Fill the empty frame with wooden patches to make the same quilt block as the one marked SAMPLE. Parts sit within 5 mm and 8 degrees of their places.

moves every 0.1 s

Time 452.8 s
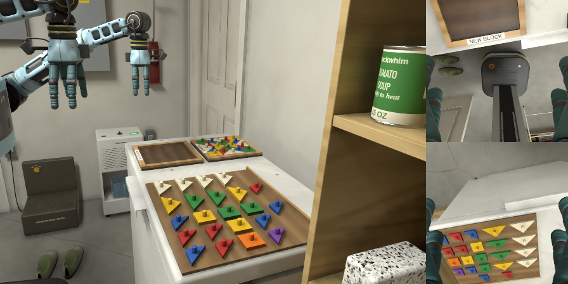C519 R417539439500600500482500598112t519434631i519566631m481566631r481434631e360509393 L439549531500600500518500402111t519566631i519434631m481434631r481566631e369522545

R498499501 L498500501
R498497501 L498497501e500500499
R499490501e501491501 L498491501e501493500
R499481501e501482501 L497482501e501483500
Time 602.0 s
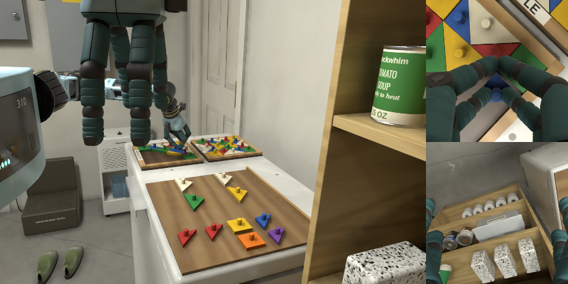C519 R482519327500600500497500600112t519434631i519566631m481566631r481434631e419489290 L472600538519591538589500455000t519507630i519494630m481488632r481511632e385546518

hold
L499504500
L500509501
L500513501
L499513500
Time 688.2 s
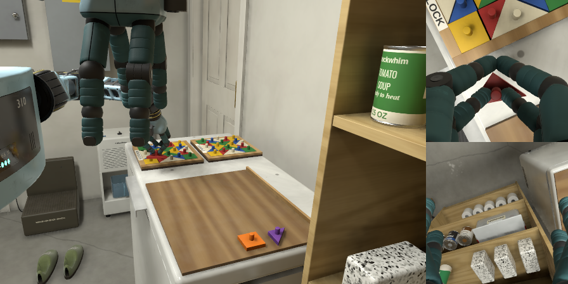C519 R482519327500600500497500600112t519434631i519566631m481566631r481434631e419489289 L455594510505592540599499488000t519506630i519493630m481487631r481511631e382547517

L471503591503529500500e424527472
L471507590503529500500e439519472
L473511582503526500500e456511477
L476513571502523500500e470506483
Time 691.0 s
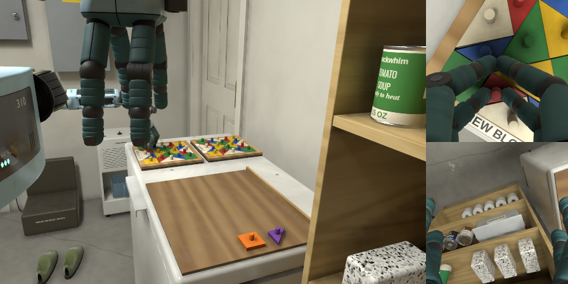C519 R482519327500600500497500600112t519434631i519566631m481566631r481434631e419489290 L441607552525591534580500440000t519506630i519493630m481487631r481511631e357556505

hold
L500500499
hold
hold
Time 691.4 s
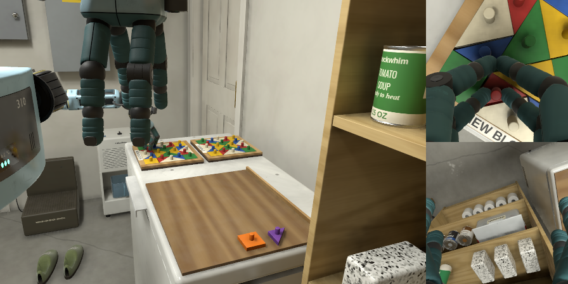C519 R482519327500600500497500600112t519434631i519566631m481566631r481434631e419489290 L442608552525591534580500440000t519506630i519493630m481487631r481511631e357556505

hold
hold
Lt500500499i500502499m500505498r500495498
Lt500505500i500496500m500500499r500500499
Lt500511501i500490501m500495500r500506500
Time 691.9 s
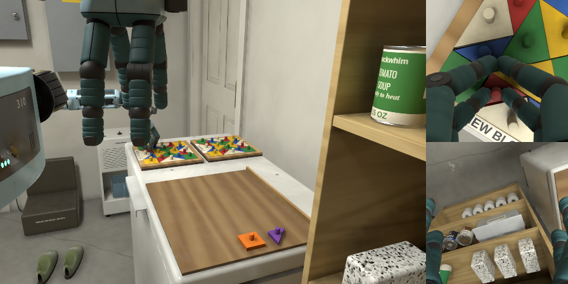C519 R482519327500600500497500600112t519434631i519566631m481566631r481434631e420489290 L442608552525591534580500440000t519507630i519493630m481487631r481511631e357556505

Lt500512501i500488501m500494500r500508500
Lm500494500r500507500
hold
Lm500499500
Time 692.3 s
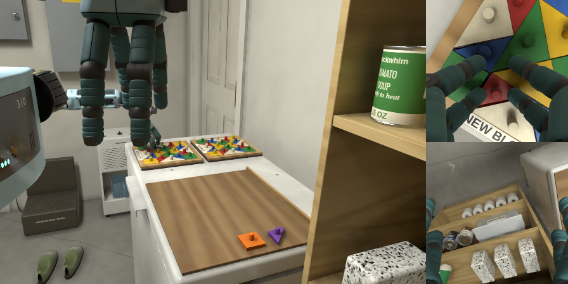C519 R482519327500600500497500600112t519434631i519566631m481566631r481434631e419489290 L442608552525591534580500440022t519519631i519481631m481480631r481520631e357556505

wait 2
L499498500
L499495500
L499489499
L499482498
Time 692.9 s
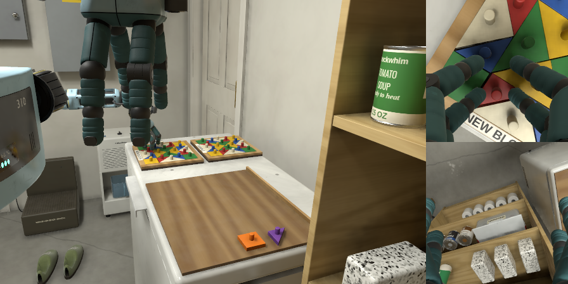C519 R482519327500600500497500600112t519434631i519566631m481566631r481434631e420489290 L442607552525591534580500440022t519519631i519480631m481481631r481520631e357555505

L500474498e501499501
L503466494t500512500i500488500m500488500r500511500e502498502
L508459488t500519500i500482500m500481500r500518500e507497505
L515455480e513494509
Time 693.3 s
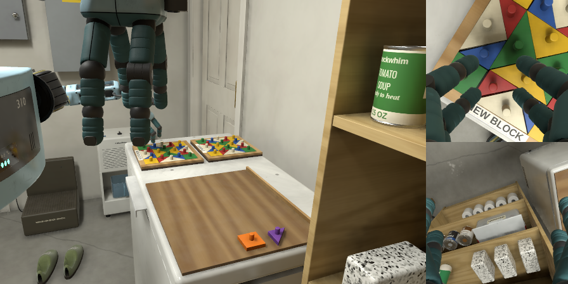C519 R482519327500600500497500600112t519434631i519566631m481566631r481434631e420489290 L443597551525591534580500440041t519529632i519472632m481472631r481528631e357555505

L522454471e520491513
L528457463e527489516
L533461458e531490517
L534467455
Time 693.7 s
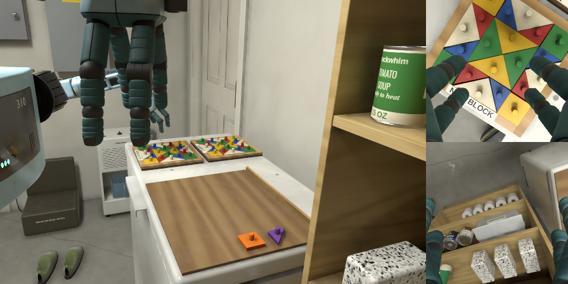C519 R482519327500600500497500600112t519434631i519566631m481566631r481434631e420489290 L452583541525591534580500440059t519538631i519463631m481462631r481537631e364552510

L533474456
L529481461
L523487469
L515492479
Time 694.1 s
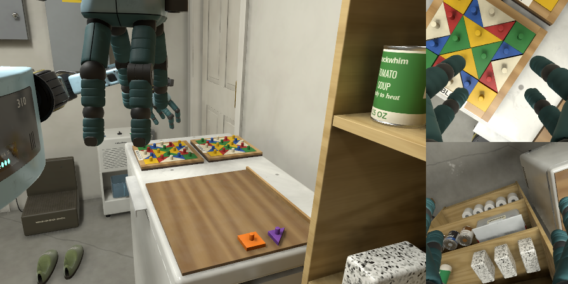C519 R482519327500600500497500600112t519434631i519566631m481566631r481434631e419489290 L461577529525591534580500441059t519538631i519463631m481462631r481537631e375547515

hold
hold
L500499498
hold
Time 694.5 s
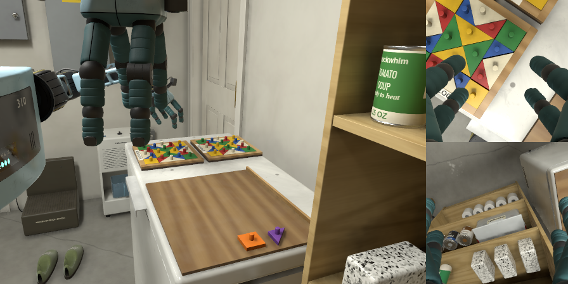C519 R482519327500600500497500600112t519434631i519566631m481566631r481434631e419489289 L464575526525591534580500441059t519538631i519463631m481462631r481537631e377546516

hold
hold
hold
hold
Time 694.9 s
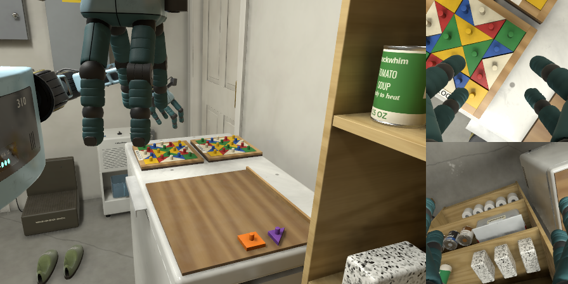C519 R482519327500600500497500600112t519434631i519566631m481566631r481434631e419489290 L465575526525591534580500440059t519538631i519463631m481462631r481537631e377546516

hold
hold
hold
hold
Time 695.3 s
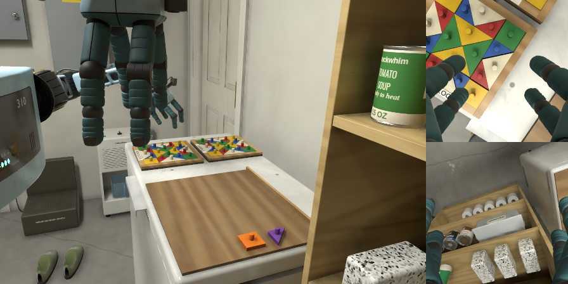C519 R482519327500600500497500600112t519434631i519566631m481566631r481434631e419489290 L464575526525591534580500440059t519538631i519463631m481462631r481537631e377546516

done
